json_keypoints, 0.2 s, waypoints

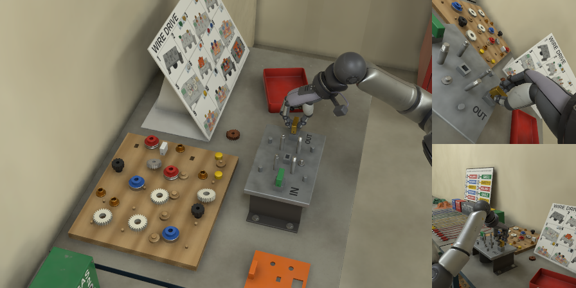R 324 -408 129, 1 -1 -100, 94 -34 1, 7, tips 13 30 104, 19 50 105, 6 49 105, -8 36 47. Base. Camera 612 607 1075, -7 -71 -70, -100 9 1
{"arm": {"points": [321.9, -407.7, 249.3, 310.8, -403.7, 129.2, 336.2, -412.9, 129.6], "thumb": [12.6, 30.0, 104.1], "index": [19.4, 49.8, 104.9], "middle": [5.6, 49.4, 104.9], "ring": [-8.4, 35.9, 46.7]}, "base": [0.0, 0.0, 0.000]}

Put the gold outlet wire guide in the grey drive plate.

{"arm": {"points": [321.5, -407.8, 247.6, 313.8, -405.0, 127.5, 332.6, -411.8, 127.8], "thumb": [14.7, 44.8, 98.2], "index": [18.5, 42.0, 102.1], "middle": [4.6, 41.9, 101.9], "ring": [-8.4, 35.4, 47.1]}}
